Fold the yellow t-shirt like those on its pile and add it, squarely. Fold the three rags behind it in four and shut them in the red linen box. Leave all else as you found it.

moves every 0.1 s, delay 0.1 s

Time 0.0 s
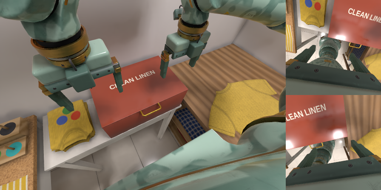C556 R529576326499600500590500544110e600535321 L471564291500600500590500544110e404505262 E474556

hold
E491498
E467493
E433487
E399480
E374475
E365473
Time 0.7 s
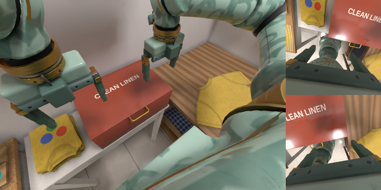C553 R502577330499600500574500567110e572536345 L456565280499600500574500568110e400506234 E457553

E371474
E394479
E429486
hold
hold
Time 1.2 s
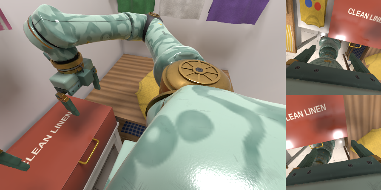C547 R450579316500600500528500596110e502538365 L437567249499600500527500596110e414508180 E426546

hold
hold
hold
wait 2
E497488
E492462
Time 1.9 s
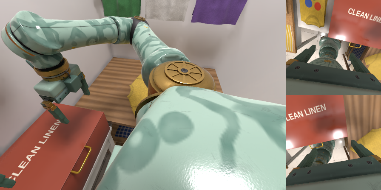C546 R446579313500600500522500597110e495538364 L436567245499600500522500598110e416508175 E423546

E485428
E478398
E475382
E475384
E480405
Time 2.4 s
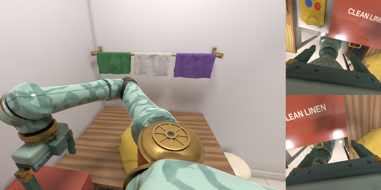C518 R437590304500600500512500599110e481548360 L435578236499600500512500599110e422518165 E417518

E487440
hold
hold
hold
hold
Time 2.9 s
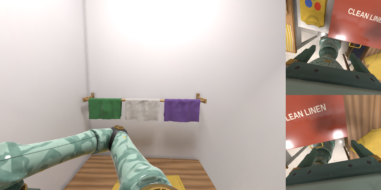C506 R434594302500600500508500600110e475553360 L434582234499600500508500600110e425523162 E414506

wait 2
E501500
E512505
E534515
E563527
E593540
E621552
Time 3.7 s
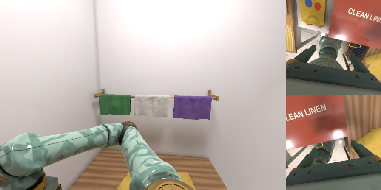C510 R446593311500600500523500597110e496552362 L436581243499600500523500597110e416522173 E423510

E643562
E660570
E670574
E673575
E669573
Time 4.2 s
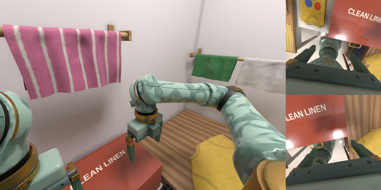C529 R520585324499600500585500553110e591544326 L465573283500600500585500553110e402514248 E468529

E659568
E641561
E617550
E588538
E555524
